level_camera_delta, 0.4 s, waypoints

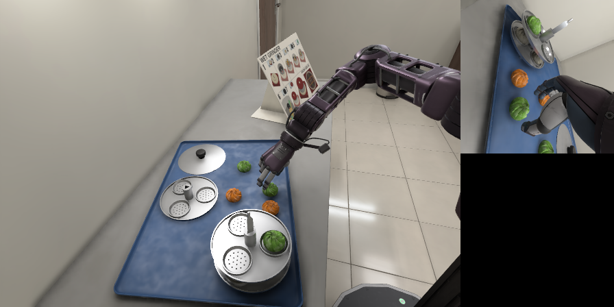R 72 499 515, -23 95 20, -71 -3 -70, 56, tips 13 5 104, 20 73 106, 5 74 105, -8 34 56, -18 33 50. Base. Camera 555, -6 61 79, 100 9 0

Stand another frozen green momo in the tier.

R500524499500500500501i500500500m500500500r500500499l500500499 B500500500
